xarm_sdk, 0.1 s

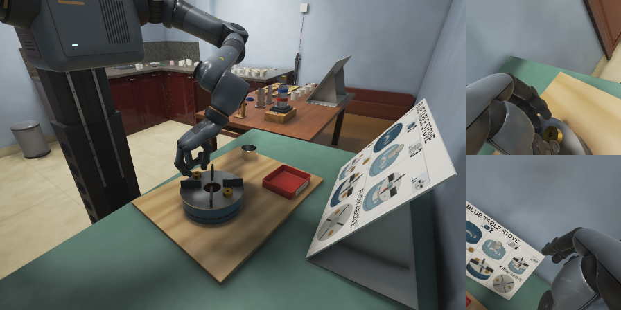R 599 69 557, 0 0 -100, 100 0 0, 96, tips 17 -13 122, 29 106 123, 6 107 125, -18 107 121. L 440 -5 102, 0 0 -100, 46 89 0, 28, tips 17 -25 123, 26 -69 124, 6 -69 125, -13 -41 66. Camera 823 -386 424, -50 73 -47, 83 56 -1
right.set_servo_cartesian([598.5, 69.0, 557.5, -180.0, 0.0, 90.0])
right.set_gripper_position(850)
right.move_thumb(16.8, -12.7, 121.9)
right.move_index(29.1, 105.9, 123.5)
right.move_middle(5.6, 107.0, 124.6)
right.move_ring(-18.0, 106.8, 121.1)
left.set_servo_cartesian([440.2, -5.1, 102.1, 179.8, 0.0, 152.8])
left.set_gripper_position(246)
left.move_thumb(16.7, -24.7, 123.4)
left.move_index(25.5, -68.9, 124.3)
left.move_middle(5.6, -68.9, 124.7)
left.move_ring(-13.1, -40.5, 66.3)

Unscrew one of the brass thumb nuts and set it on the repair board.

right.set_servo_cartesian([598.2, 69.0, 557.6, -180.0, 0.0, 90.0])
left.set_servo_cartesian([440.5, -4.9, 102.0, 180.1, -0.3, 152.1])
left.set_gripper_position(244)
left.move_index(25.2, -68.2, 124.3)
left.move_middle(5.6, -69.0, 124.7)
left.move_ring(-13.3, -40.6, 66.1)
